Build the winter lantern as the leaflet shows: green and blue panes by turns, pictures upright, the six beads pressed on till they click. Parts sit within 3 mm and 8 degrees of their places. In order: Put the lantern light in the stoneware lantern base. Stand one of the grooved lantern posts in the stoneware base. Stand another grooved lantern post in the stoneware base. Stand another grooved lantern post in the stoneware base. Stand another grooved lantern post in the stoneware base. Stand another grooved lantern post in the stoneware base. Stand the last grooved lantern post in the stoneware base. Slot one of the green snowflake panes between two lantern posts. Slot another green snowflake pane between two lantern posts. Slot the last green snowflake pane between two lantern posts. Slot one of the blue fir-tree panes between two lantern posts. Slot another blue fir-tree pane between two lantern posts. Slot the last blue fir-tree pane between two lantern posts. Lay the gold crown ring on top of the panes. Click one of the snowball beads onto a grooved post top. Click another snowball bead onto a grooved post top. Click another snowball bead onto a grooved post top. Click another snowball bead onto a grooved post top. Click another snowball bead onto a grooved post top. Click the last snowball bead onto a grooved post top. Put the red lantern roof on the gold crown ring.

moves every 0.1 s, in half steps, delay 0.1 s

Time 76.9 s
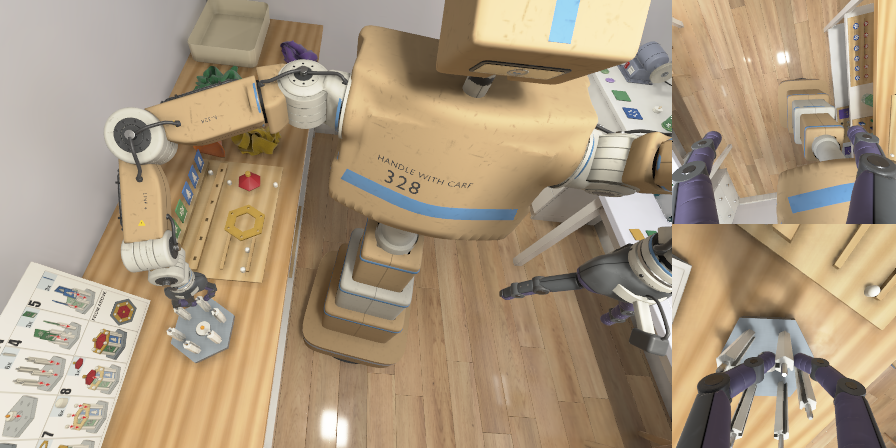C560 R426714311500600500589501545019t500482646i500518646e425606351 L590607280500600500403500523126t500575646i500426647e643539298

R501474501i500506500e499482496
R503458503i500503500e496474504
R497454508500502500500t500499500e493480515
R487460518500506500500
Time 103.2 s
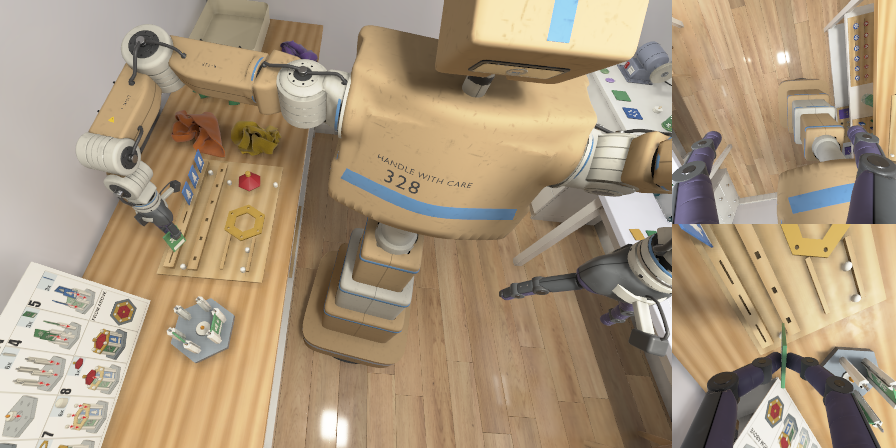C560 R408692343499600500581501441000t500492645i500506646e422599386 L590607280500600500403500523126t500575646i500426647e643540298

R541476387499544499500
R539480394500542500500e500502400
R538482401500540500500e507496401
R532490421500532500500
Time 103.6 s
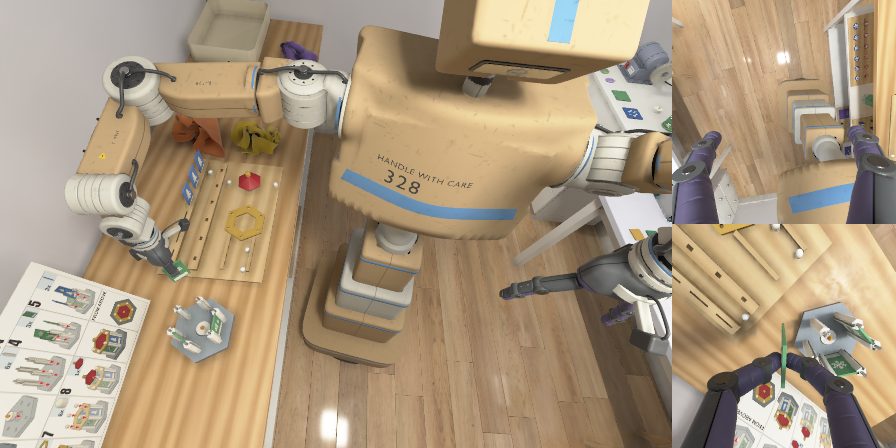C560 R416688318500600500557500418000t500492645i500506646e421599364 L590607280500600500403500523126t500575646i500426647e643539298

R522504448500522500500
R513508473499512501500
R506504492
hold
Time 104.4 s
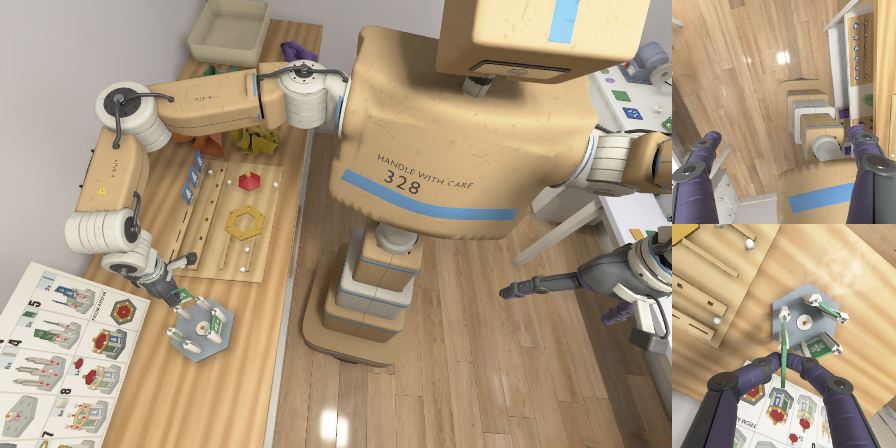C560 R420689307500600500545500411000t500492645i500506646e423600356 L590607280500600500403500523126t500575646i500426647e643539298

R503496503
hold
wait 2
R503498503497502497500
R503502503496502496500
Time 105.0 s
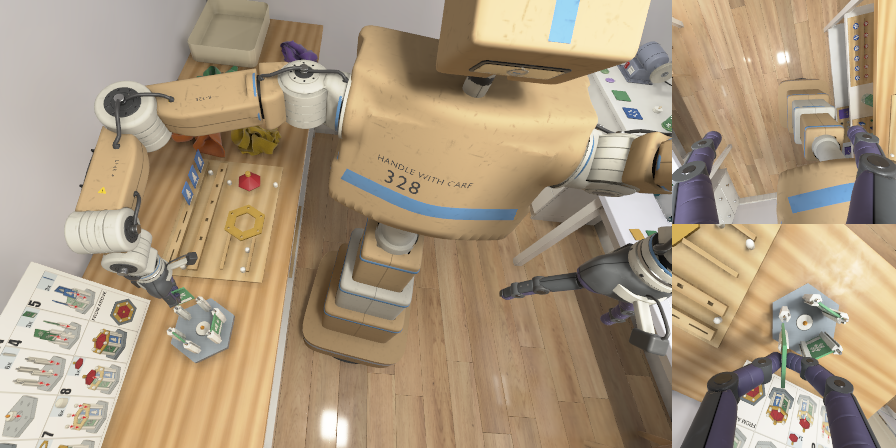C560 R420689307500600500545500411000t500492645i500506646e423601357 L590607280500600500403500523126t500575646i500426647e643539298

R503506503
R504508501
R504508501
R504506501
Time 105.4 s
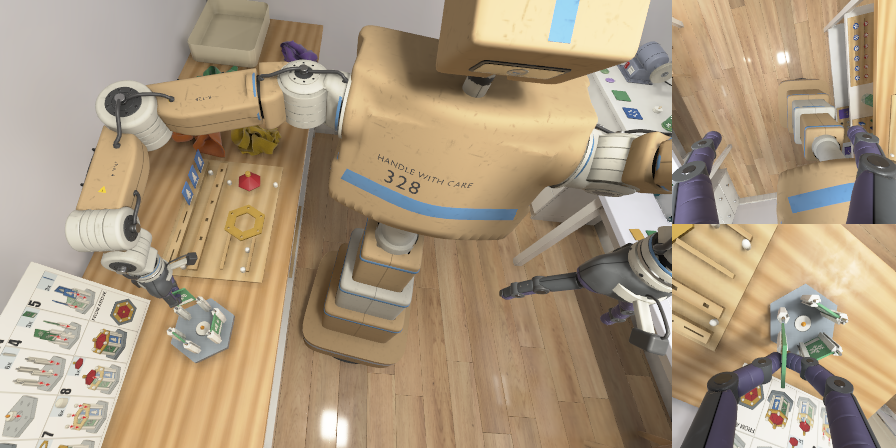C560 R420691307502600498544498410000t500492645i500506646e423601358 L590607280500600500403500523126t500575646i500426647e643539298

R503506503
R503506503
R503506503
R503506503
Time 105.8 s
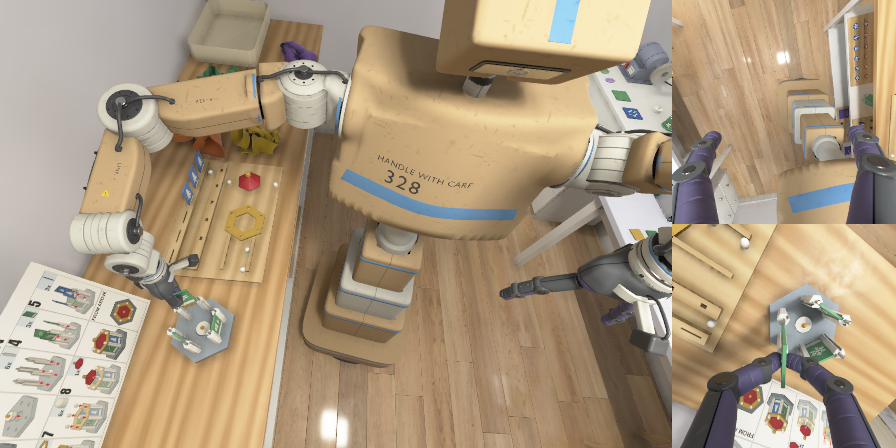C560 R420693307502600498544498410000t500492645i500506646e423602357 L590607280500600500403500523126t500575646i500426647e643539298

R501504501
R503504500
hold
hold
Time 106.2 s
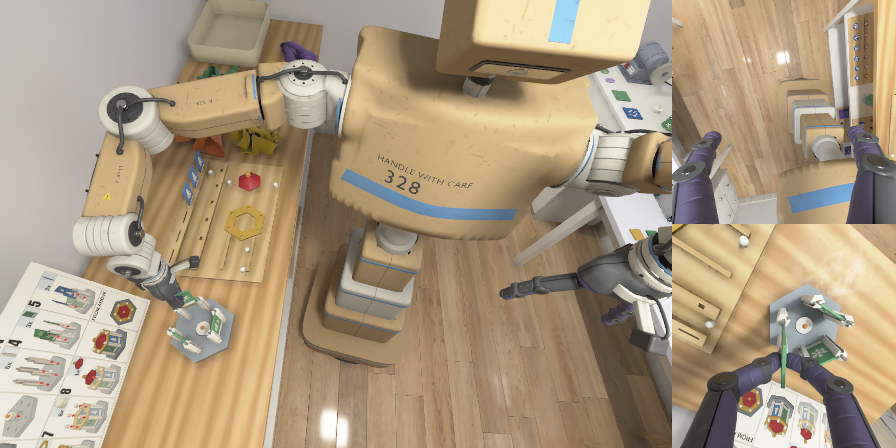C560 R420695307502600498544498410000t500492645i500506646e423603357 L590607280500600500403500523126t500575646i500426647e643539298

hold
R503512503
R503530503
R501542501
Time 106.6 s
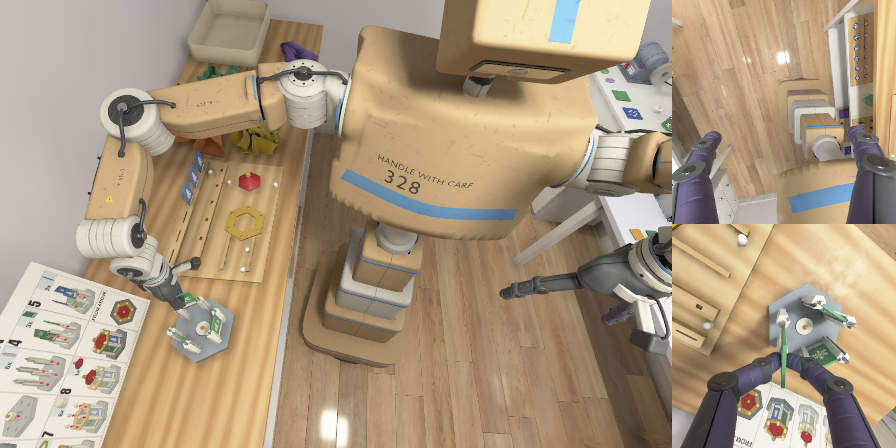C560 R420699307502600498544498410000t500492645i500506646e423604356 L590607280500600500403500523126t500575646i500426647e643539298

R501550501
R503550503
R503546503
R504538501
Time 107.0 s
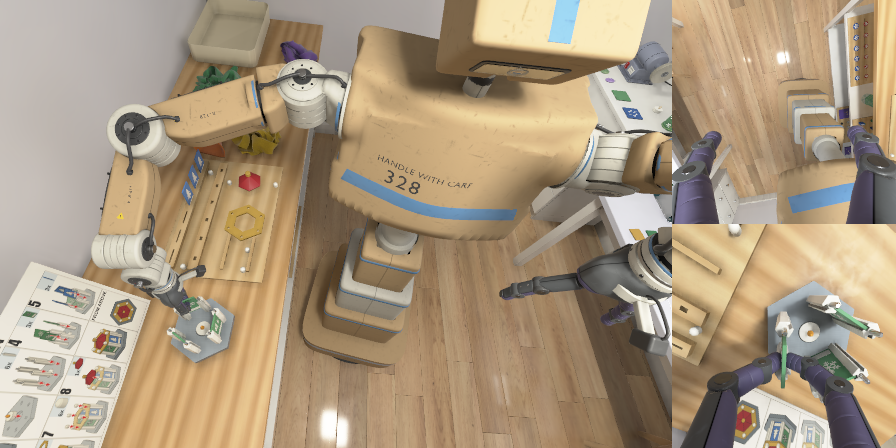C560 R420709307502600499544498410000t500492645i500506646e424609354 L590607280500600500403500523126t500575646i500426647e643539298

R503528503
R501518501
R501512501
hold
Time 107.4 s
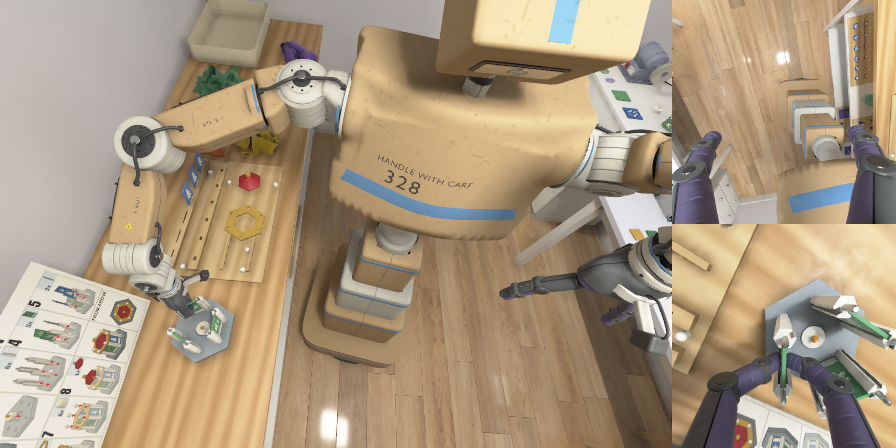C560 R420715307502600499544498410000t500492645i500506646e426612352 L590607280500600500403500523126t500575646i500426647e643539298

R504498501
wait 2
Rt500512494i500482490
R503496503t500504498i500493497
Rt500499500i500501500
R501494501t500497500i500503500
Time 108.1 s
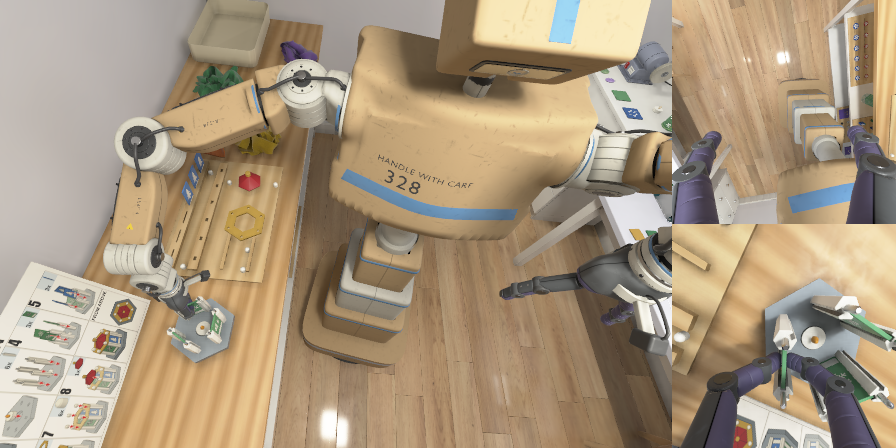C560 R420716307502600498544498410000t500491645i500508647e426613352 L590607280500600500403500523126t500575646i500426647e643539298

Rt500495500i500505500
R503490500t500488500i500513500
R504474501t500491500i500511500
R501456507i500507500
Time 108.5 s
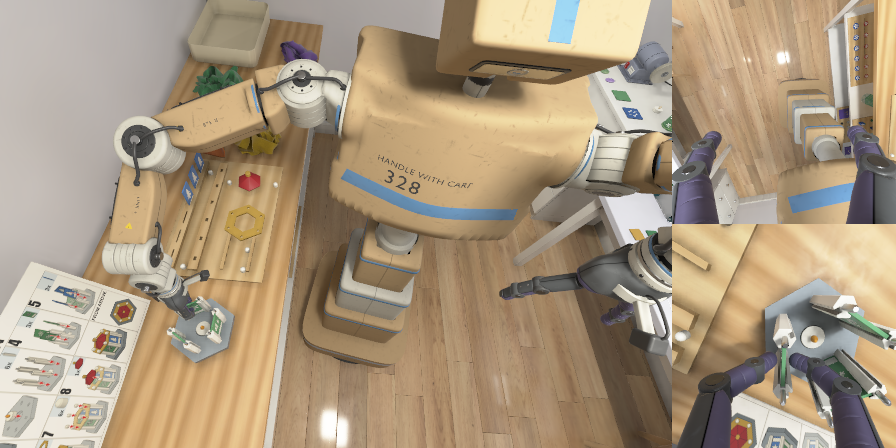C560 R420713307502600498544498410021t500480646i500518647e425612352 L590607280500600500403500523126t500575646i500426647e643539298

R495450527500494500500
R490454549500484500500
R482468579500476500500t500500501
R475480600500468500500
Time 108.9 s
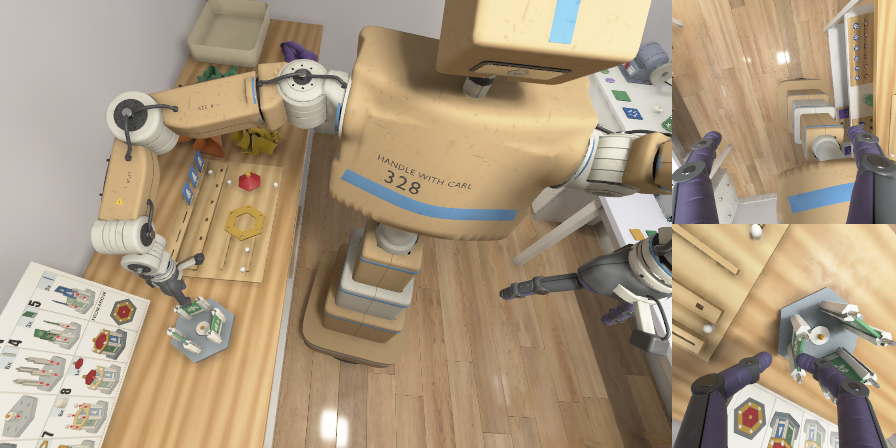C560 R417705318501600498554498416024t500479646i500520647e422606365 L590607280500600500403500523126t500575646i500426647e643539298

R472490611500464500500
R473496613500464500500
R473500616500464500500
R473500616501464501500
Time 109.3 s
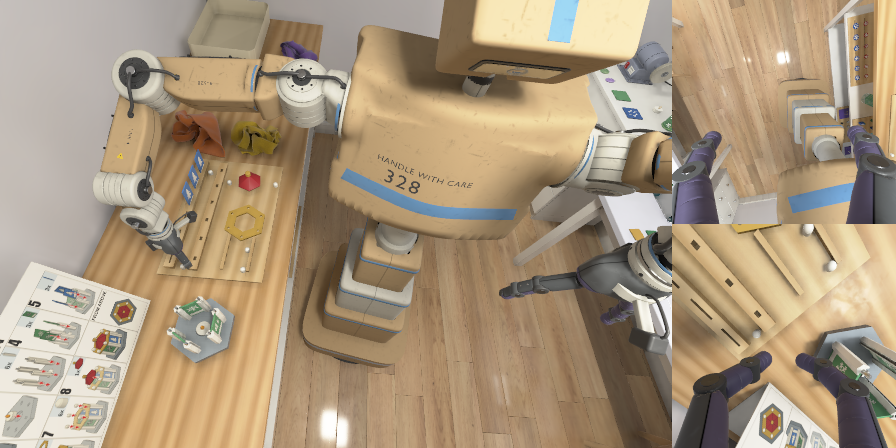C560 R412704339501600498572498431024t500479646i500520647e421602381 L590607280500600500403500523126t500575646i500426647e643540298

R472498617501464501500
R472498614500464500500e519480568 Le496500499
R471500616501464501500e519484565
R472500614500464503500
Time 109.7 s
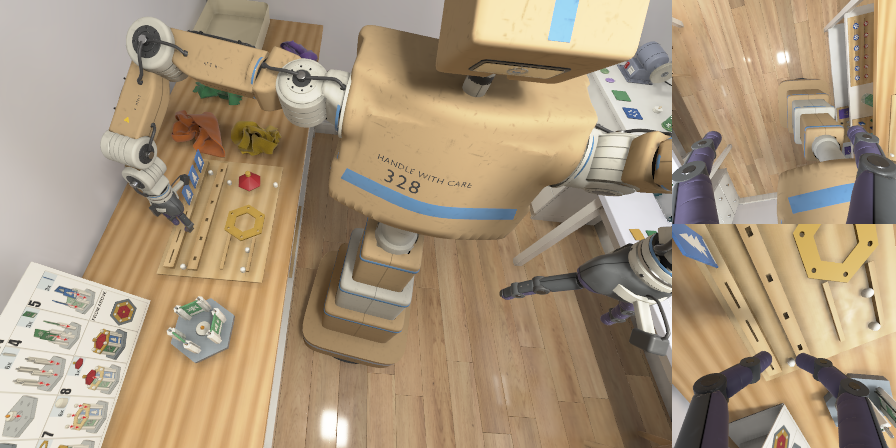C560 R405704365501600499588498453024t500479646i500520647e424596398 L590607280500600500403500523126t500575646i500426647e643540297

R473500616501464501500
R472502614501464501500
R472510609500466500500
R475518597500468503500
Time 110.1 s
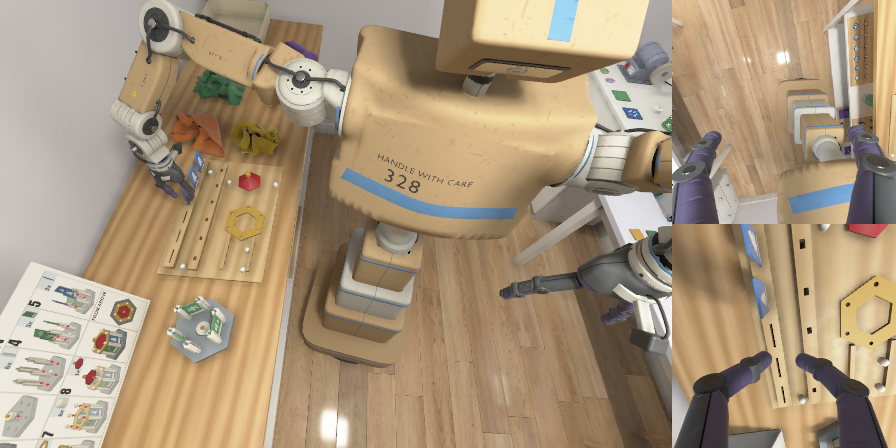C560 R398706392501600500598499482024t500479646i500520647e429592408 L590607280500600500403500523126t500575646i500426647e643540297

R484532572500476503500
R494544540501488501500
R498542516
R500534503
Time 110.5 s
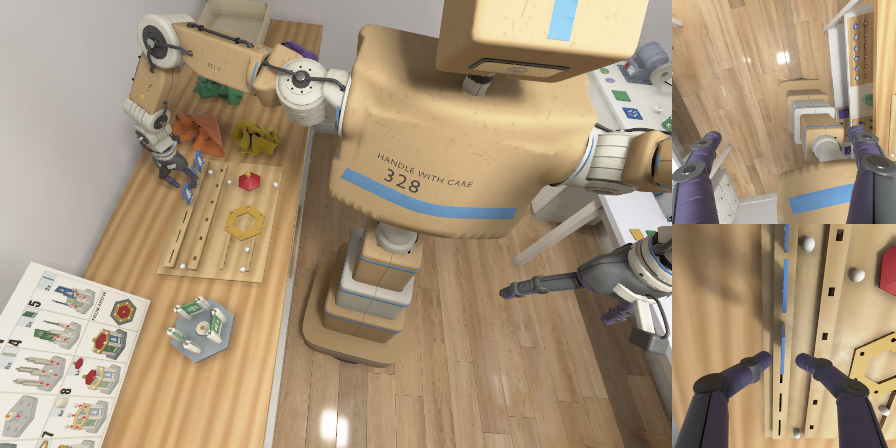C560 R395714403501600500600499493024t500479646i500520647e427595405 L590607280500600500403500523126t500575646i500426647e643540297

R503518500
hold
hold
hold
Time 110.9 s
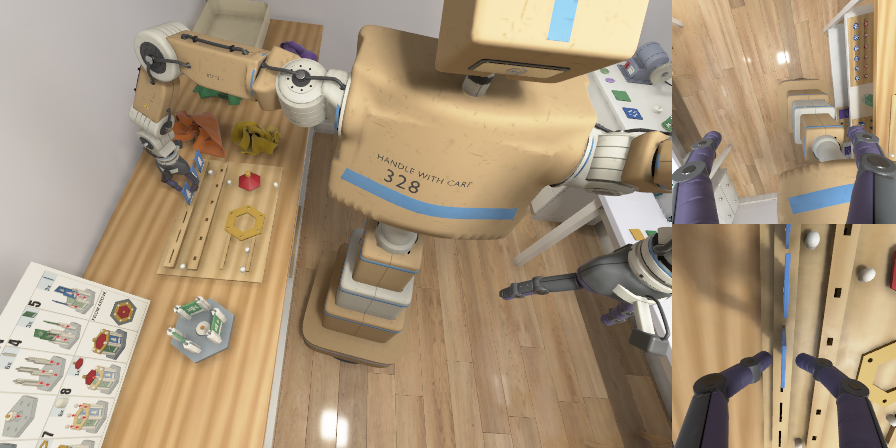C560 R395718403500600500600500493024t500479646i500520647e426599401 L590607280500600500403500523126t500575646i500426647e643540297

R501498499t500506500i500495500
hold
R501498499t500506500i500495500e496500490
Rt500506500i500495500e496500490
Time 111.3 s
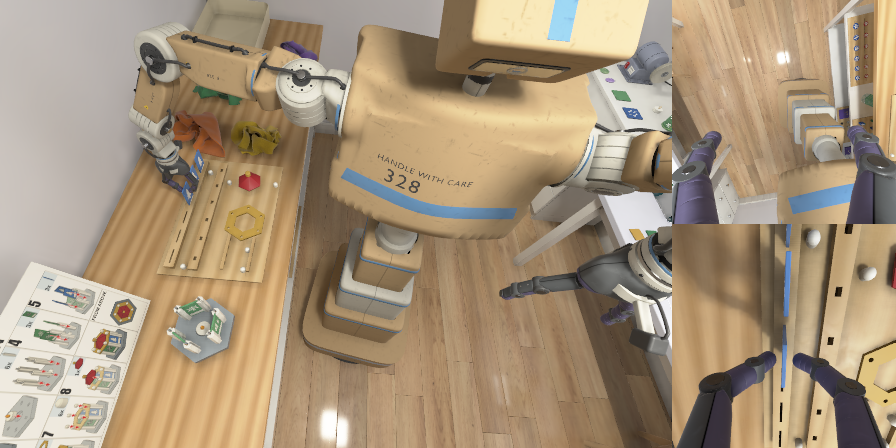C560 R395719402500600500600500493014t500485646i500515647e425599400 L590607280500600500403500523126t500575646i500426647e643540297

Rt500506500i500495500
Rt500506500i500495500
Rt500506500i500495500
Ri500495500
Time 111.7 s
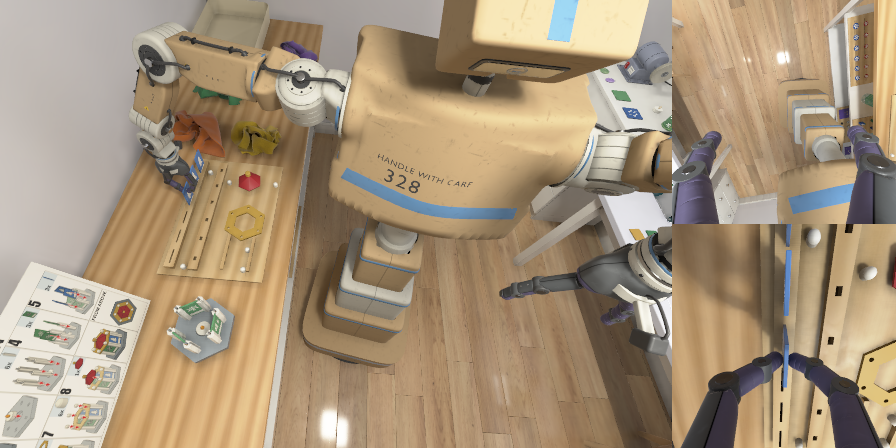C560 R395719402500600500600500493003t500492647i500511647e425599400 L590607280500600500403500523126t500575646i500426647e643540297

Rt500504498i500495498
Rt500509494i500485492
Rt500515491i500477487
R501492501t500517491i500476487
R503476503
R503454500
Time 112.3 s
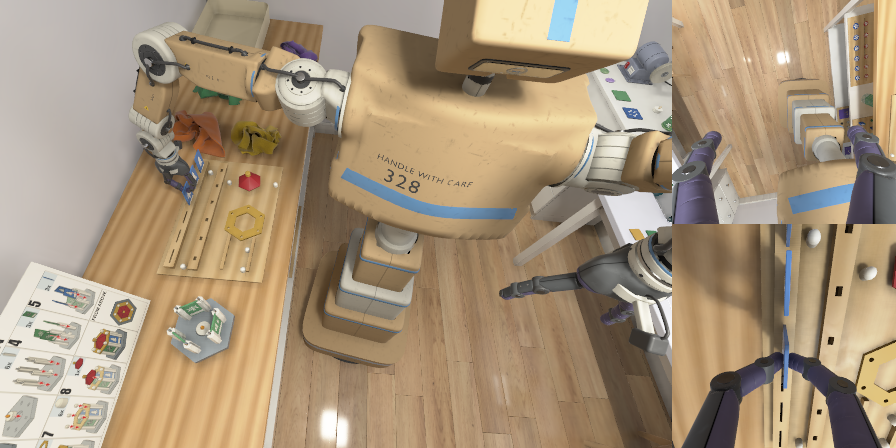C560 R395718402500600500600500493000t500494645i500509646e426597402 L590607280500600500403500523126t500575646i500426647e643540297

R506430492500502500500
R510412479500506500500
R519414451499512499500
R528426422499520499500
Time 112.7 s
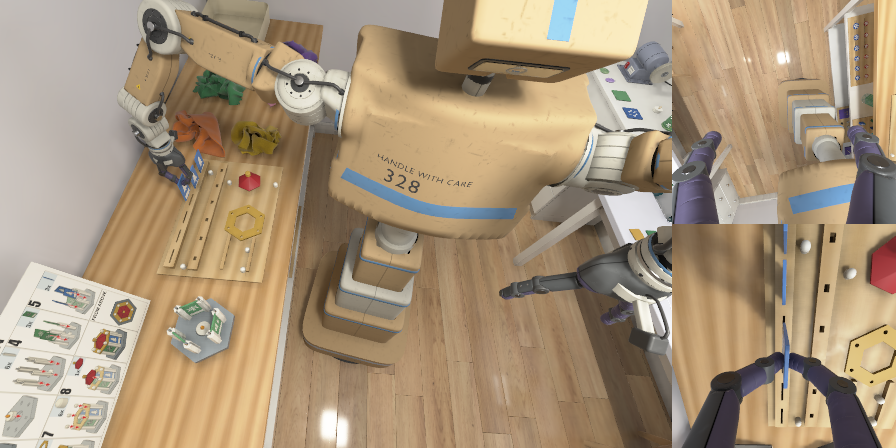C560 R396702399499600501599501490000t500494645i500509646e431586410 L590607280500600500403500523126t500575646i500426647e643540297

R533446400500526500500
R536466389499528499500
R538480384500530497500
R541486384500530497500
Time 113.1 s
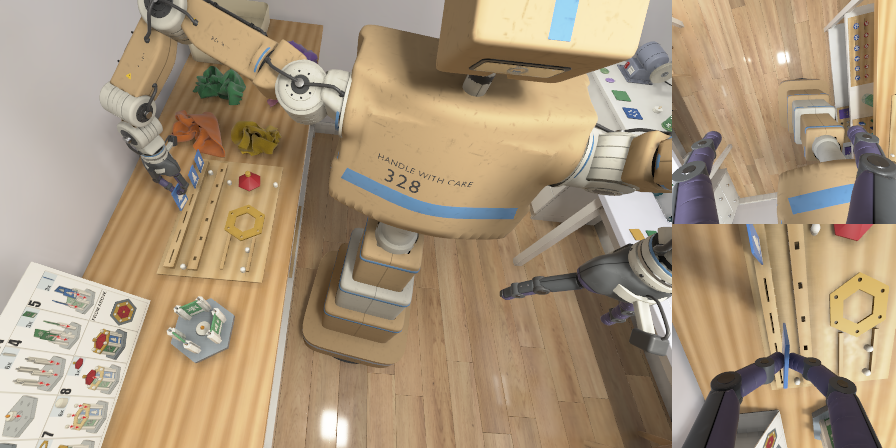C560 R402693380499600500597501474000t500494645i500509646e431584409 L590607280500600500403500523126t500575646i500426647e642540297

R541488384499530499500
R538488387500530500500
R539488386500530500500
R541490384500530500500
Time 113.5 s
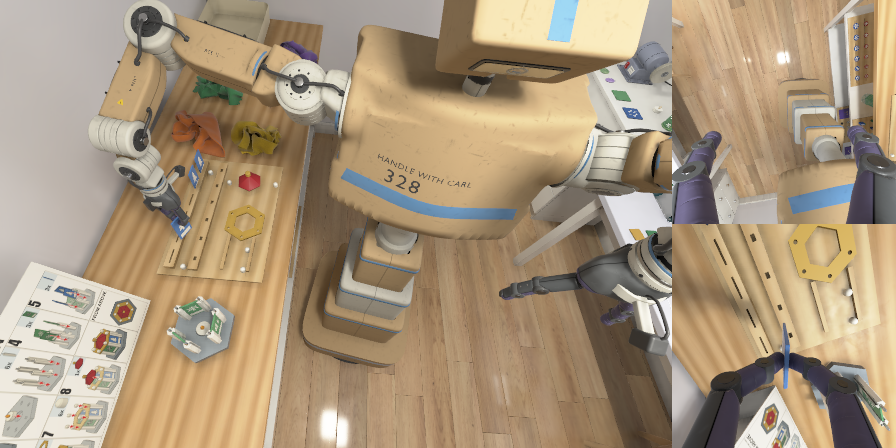C560 R410690354500600500588500452000t500494645i500509646e425592397 L590607280500600500403500523126t500575646i500426647e643540297

R539490386500530500500
R539488383500530500500
R539488386500530500500e498532390
R541488387500530500500e507512384
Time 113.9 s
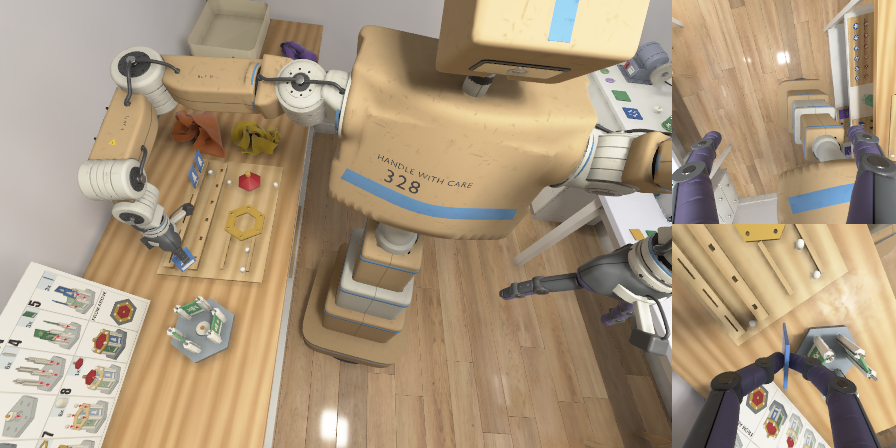C560 R418688328500600500575500434000t500494645i500509646e421602377 L590607280500600500403500523126t500575646i500426647e643540297

R541488387499528501500e517496388
R539490389499528501500e527484387
R536494394500528500500e536478389
R531498406499526501500e541478399
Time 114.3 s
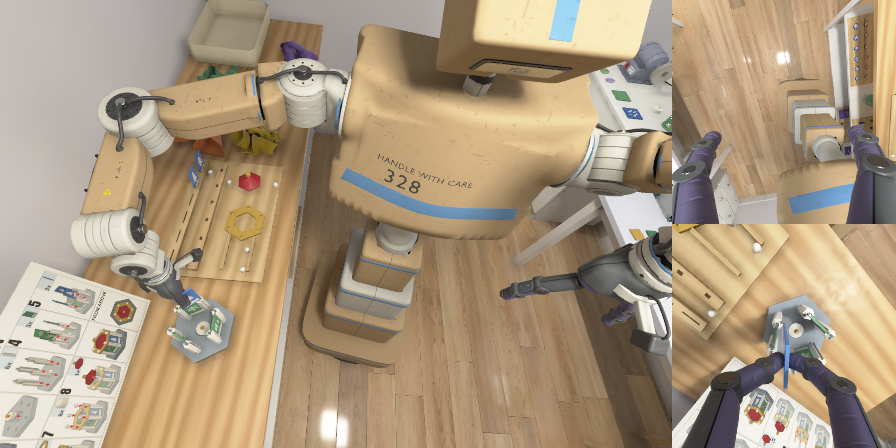C560 R426687303500600500558500419000t500494645i500509646e424602352 L590607280500600500403500523126t500575646i500426647e643539297

R523504430499518501500e538488421
R517508458499510501500e529494449
R510506482499506501500
hold
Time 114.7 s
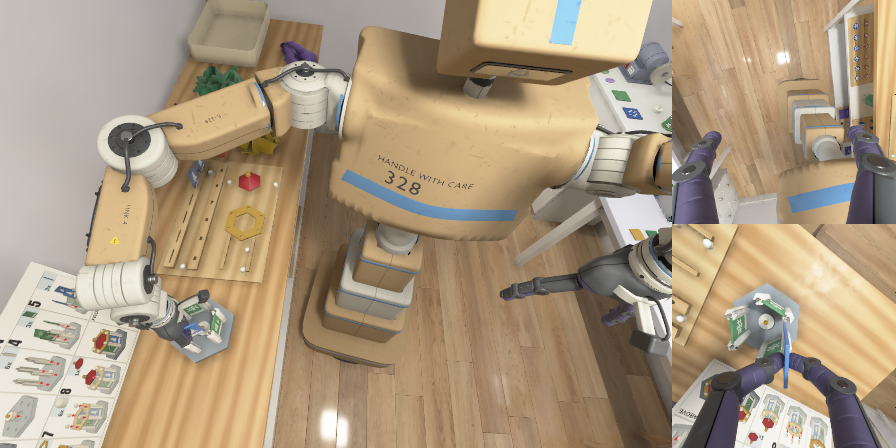C560 R431688286500600501545501411000t500494645i500509646e432598335 L590607280500600500403500523126t500575646i500426647e643540298

hold
hold
R503498503497498500500
R501502504494498497500
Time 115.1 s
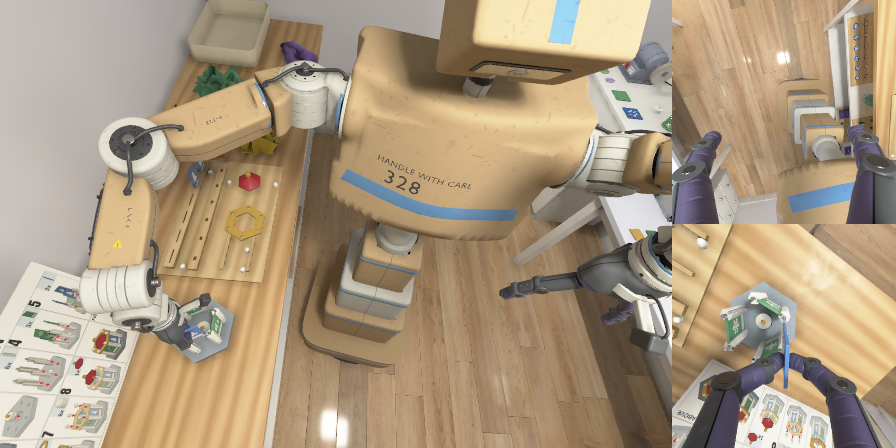C560 R431689285500600500545500411000t500494645i500509646e432599335 L590607280500600500403500523126t500575646i500426647e643540298

R500504506493498496500
R500506506494498497500
R501506504
R503508503
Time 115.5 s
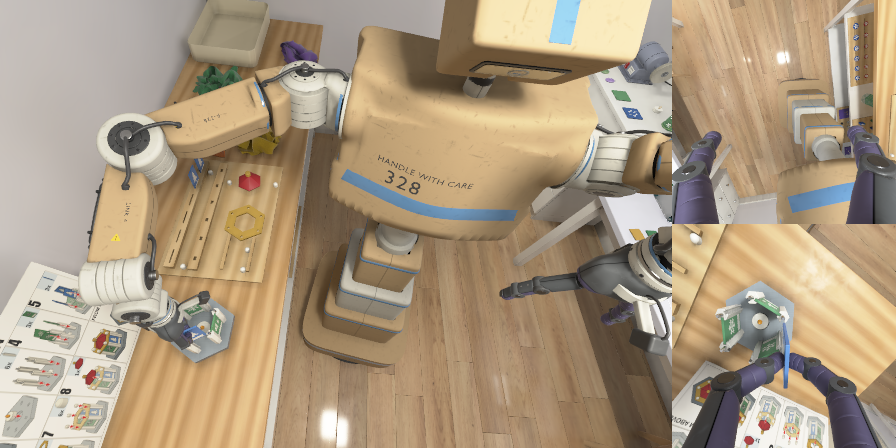C560 R431691286502600496546496411000t500494645i500509646e430600338 L590607280500600500403500523126t500575646i500426647e643540298

R503508500
R501506501
R503506503
R503506503
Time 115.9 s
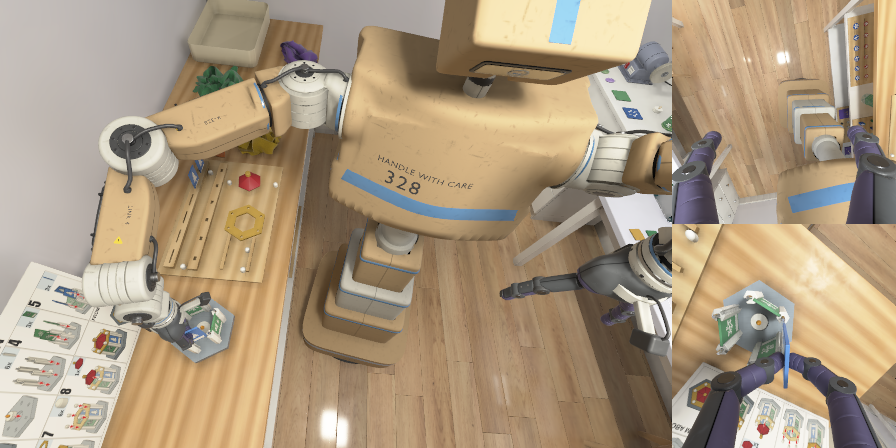C560 R431693286502600496546496411000t500494645i500509646e430601338 L590607280500600500403500523126t500575646i500426647e643540298

R503504503t500515492i500476486
R503504503
R503504503
R503502503
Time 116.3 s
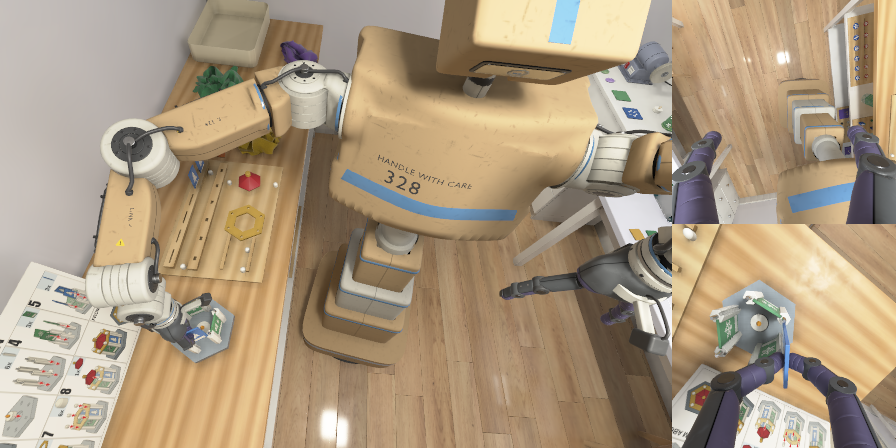C560 R431695286502600496546496411000t500494645i500508646e431602337 L590607280500600500403500523126t500575646i500426647e643540298

hold
hold
R504512501
R503530500
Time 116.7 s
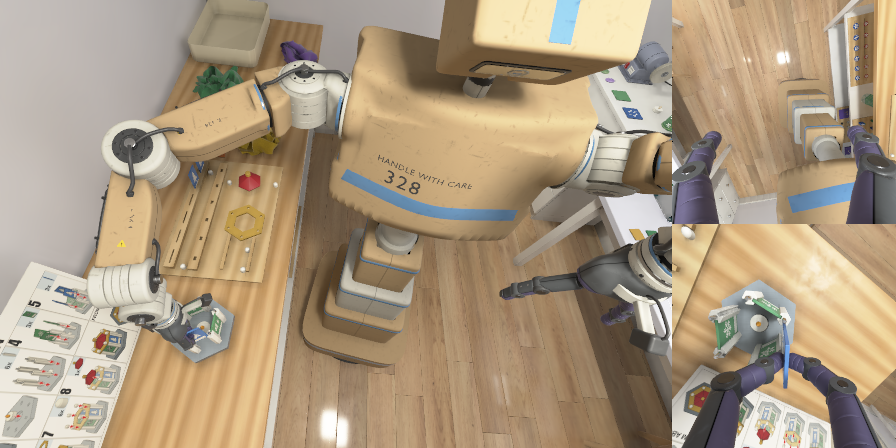C560 R431696286502600496546496411000t500494645i500508646e431602337 L590607280500600500403500523126t500575646i500426647e643540298

R501542501
R503550503
R503550503
R503546503
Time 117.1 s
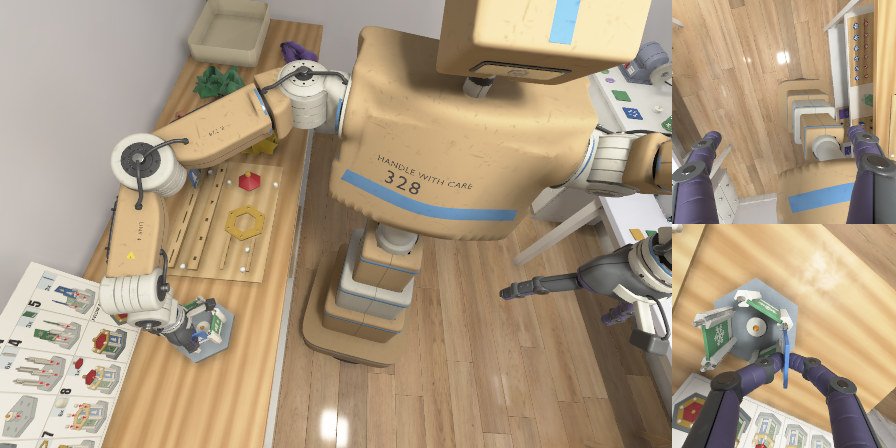C560 R431705286502600497546496411000t500494645i500508646e433608335 L590607280500600500403500523126t500575646i500426647e643540298

R503538503
R504528501
R503518500
R501510501500500500500
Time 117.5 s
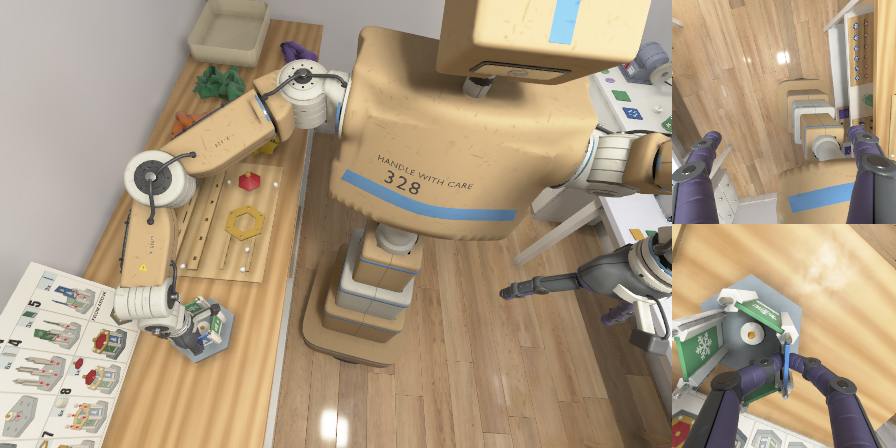C560 R431715286502600497546496411000t500494645i500508646e436614333 L590607280500600500403500523126t500575646i500426647e643540298

R503504503
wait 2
R503498503t500512495i500482491
R503496503t500504498i500493497
Rt500499500i500501500
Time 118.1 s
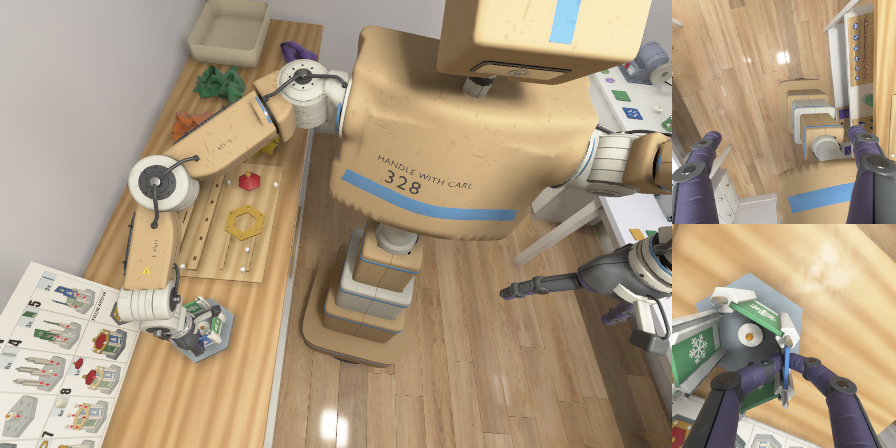C560 R431716286502600496546496411000t500493646i500509646e436614332 L590607280500600500403500523126t500575646i500426647e643540298

R503496503t500497500i500503500
R503494503t500495500i500504500
R503490503t500486500i500511500
R503474503t500488500i500509500
R501454507t500493500i500506500
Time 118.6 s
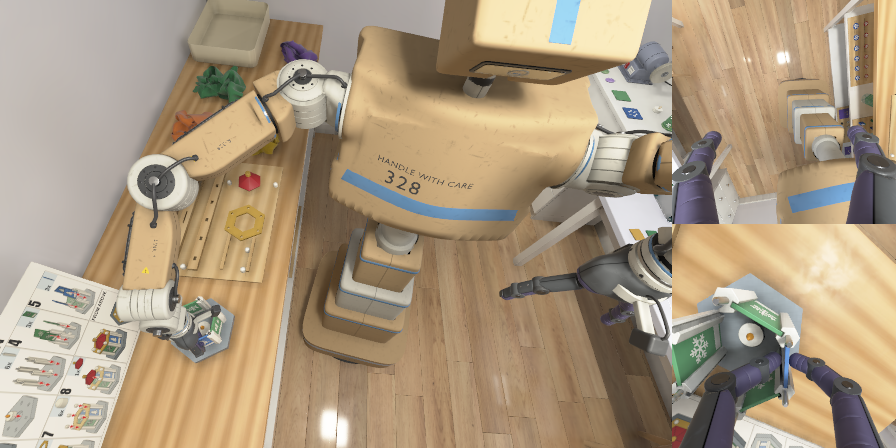C560 R431716286502600497546496411011t500487646i500514646e436614333 L590607280500600500403500523126t500575646i500426647e643540298

R497440523500496500500
R491436545500490500500
R482450576500484500500e458462572
R478468600500478500500e460468590
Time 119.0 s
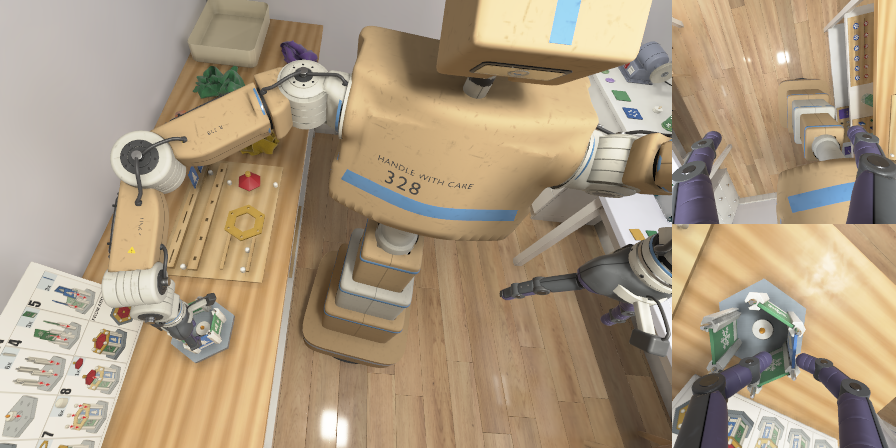C560 R429703293502600496550495414024t500479646i500520646e427605345 L590607280500600500403500523126t500575646i500426647e643539298

R475482614500474500500
R473494619501474501500
R472500617501474501500
R472500614503474500500
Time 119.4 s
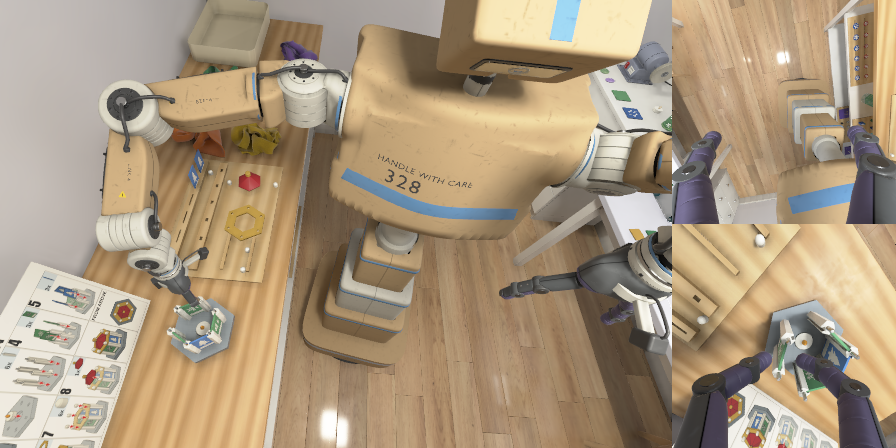C560 R423700314502600496564496423024t500479646i500520646e422602363 L590607280500600500403500523126t500575646i500426647e643539297

R472502614503476500500
R472502614501476501500
R473502616501476501500
R473504619501474501500e522492591
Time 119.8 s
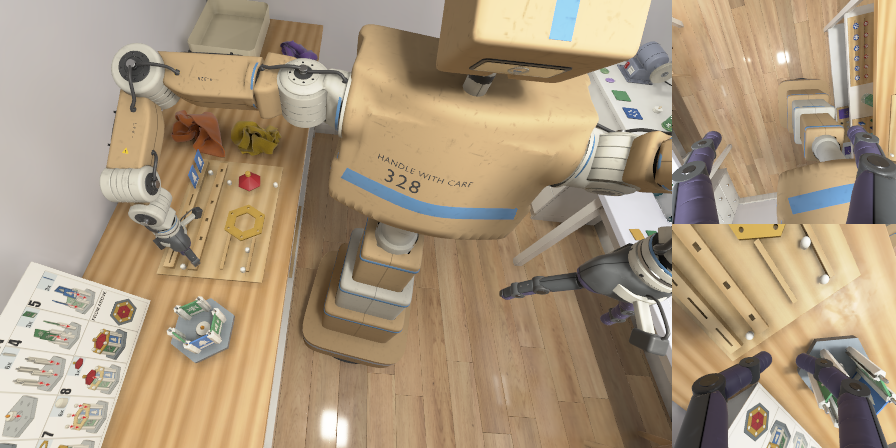C560 R416702343501600497579497439024t500479646i500520646e422599391 L590607280500600500403500523126t500575646i500426647e643539297

R473502616501474501500e526494581
R472502614501474501500e529490572
R473502613500476500500e528486565
R473502613501476501500
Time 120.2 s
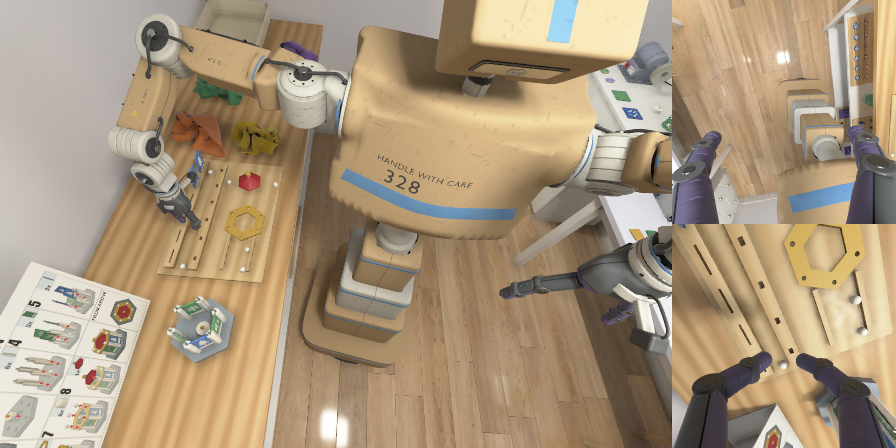C560 R410703368501600498590498456024t500479646i500520646e429597408 L590607280500600500403500523126t500575646i500426647e643540297

R473502616501474501500
R472502614500474503500
R472506614500474503500
R471508616501474501500e513500519
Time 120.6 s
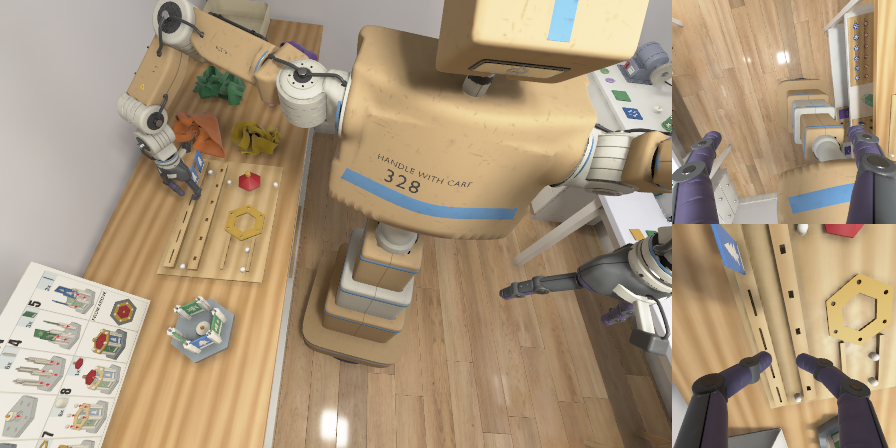C560 R404704390501600499596499471024t500479646i500520646e433593415 L590607280500600500403500523126t500575646i500426647e643540297

R473514610501476501500
R476522599500478503500
R484534572501484501500
R490540544503492503500e503552500
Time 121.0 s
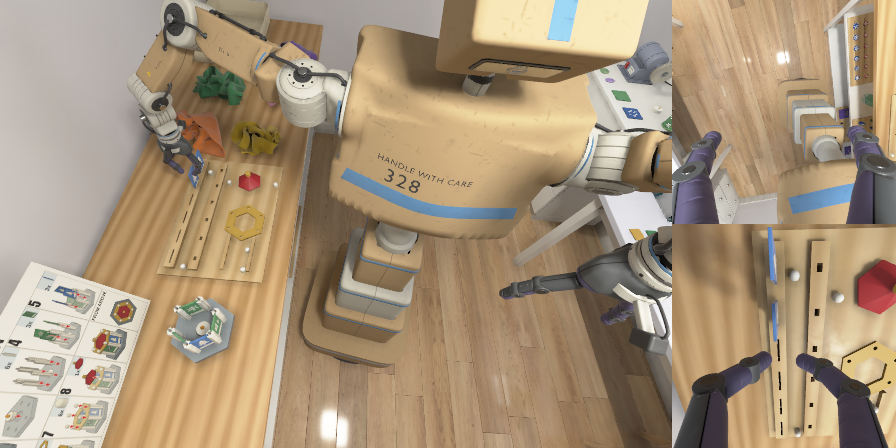C560 R397709417501600499600499491024t500479646i500520646e434597416 L590607280500600500403500523126t500575646i500426647e643540297

R494540520501496504500e522576520
R503536506e522578517
R508520500501500499500e513544502
R506504500e501514496
